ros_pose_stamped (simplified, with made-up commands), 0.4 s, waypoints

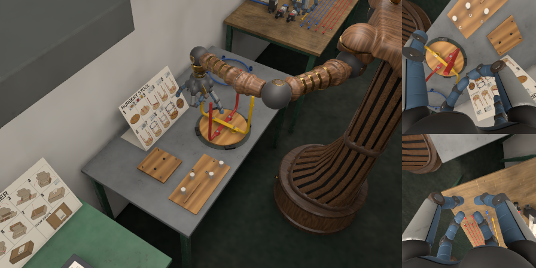R 539 -486 389, 0 0 -100, 43 -90 0, 40, tips 0 -30 179, 30 0 179, 0 30 179, -29 0 178. L 646 555 355, 0 0 -100, -8 100 0, 6, tips 0 12 163, 122 0 174, -1 -14 163, -121 0 174. Base. Camera -42 1617 1579, 35 -55 -75, -84 -54 1
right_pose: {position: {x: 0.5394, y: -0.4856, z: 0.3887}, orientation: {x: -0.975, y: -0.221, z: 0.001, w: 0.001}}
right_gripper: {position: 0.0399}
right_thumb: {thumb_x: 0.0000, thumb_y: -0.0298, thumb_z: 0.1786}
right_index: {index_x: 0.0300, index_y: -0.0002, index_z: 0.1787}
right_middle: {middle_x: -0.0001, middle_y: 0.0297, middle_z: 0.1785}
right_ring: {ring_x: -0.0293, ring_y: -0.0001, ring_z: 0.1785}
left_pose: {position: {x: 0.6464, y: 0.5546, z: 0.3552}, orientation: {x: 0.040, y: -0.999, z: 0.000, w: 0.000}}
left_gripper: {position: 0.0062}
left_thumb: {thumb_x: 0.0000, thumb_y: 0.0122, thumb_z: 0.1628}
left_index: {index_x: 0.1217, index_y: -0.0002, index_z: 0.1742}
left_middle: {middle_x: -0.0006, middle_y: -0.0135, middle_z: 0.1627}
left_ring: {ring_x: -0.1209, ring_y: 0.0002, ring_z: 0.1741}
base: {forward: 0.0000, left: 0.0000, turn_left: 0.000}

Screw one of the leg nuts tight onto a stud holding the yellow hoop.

right_pose: {position: {x: 0.5391, y: -0.4856, z: 0.3888}, orientation: {x: -0.974, y: -0.227, z: 0.003, w: 0.001}}
right_gripper: {position: 0.0400}
right_index: {index_x: 0.0301, index_y: -0.0002, index_z: 0.1787}
right_middle: {middle_x: -0.0004, middle_y: 0.0288, middle_z: 0.1783}
right_ring: {ring_x: -0.0294, ring_y: -0.0001, ring_z: 0.1784}
left_pose: {position: {x: 0.6084, y: 0.4725, z: 0.3811}, orientation: {x: -0.048, y: -0.999, z: 0.003, w: 0.001}}
left_gripper: {position: 0.0000}
left_thumb: {thumb_x: 0.0000, thumb_y: 0.0084, thumb_z: 0.1600}
left_index: {index_x: 0.1225, index_y: -0.0002, index_z: 0.1737}
left_middle: {middle_x: -0.0002, middle_y: -0.0085, middle_z: 0.1591}
base: {forward: 0.0000, left: -0.0004, turn_left: 0.000}
